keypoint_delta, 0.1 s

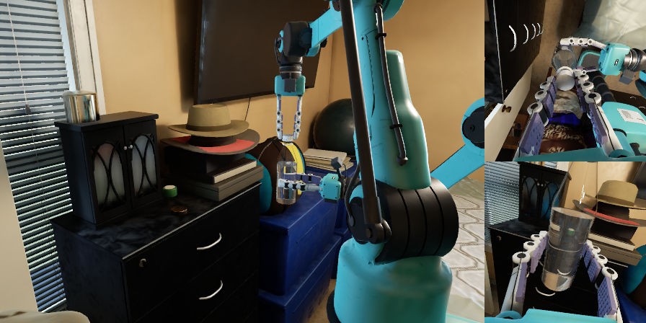R 139 348 960, -91 0 42, 42 0 91, 59. L 134 200 962, -2 99 -10, 99 0 -14, 30. Camera 498, 0 29 96, 100 0 0

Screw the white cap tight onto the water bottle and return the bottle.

R501499499502500506497501496 L502500500487500500511500498
